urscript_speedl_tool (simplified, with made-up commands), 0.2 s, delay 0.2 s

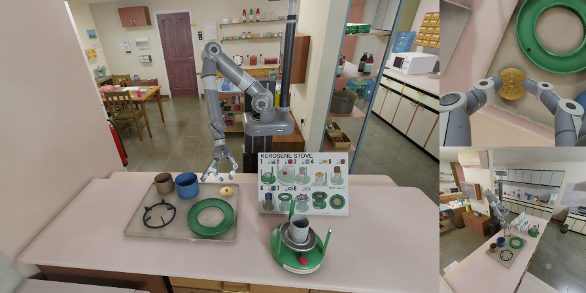R -16 729 916, 11 87 -49, -97 0 -22, 28, tips 0 -27 176, 30 125 157, 0 25 178, -30 125 157. Base. Camera 1761, -3 51 86, 100 7 0

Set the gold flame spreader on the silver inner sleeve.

speedl(in_tool([-0.054, -0.001, 0.094, 0.00, 0.00, 0.00]), a=5)
rq_move(209)
set_thumb([0.000, 0.000, 0.000])
set_index([0.000, 0.000, 0.000])
set_middle([0.000, 0.000, 0.000])
set_ring([0.000, 0.000, 0.000])
set_base([0.000, 0.000, 0.00])
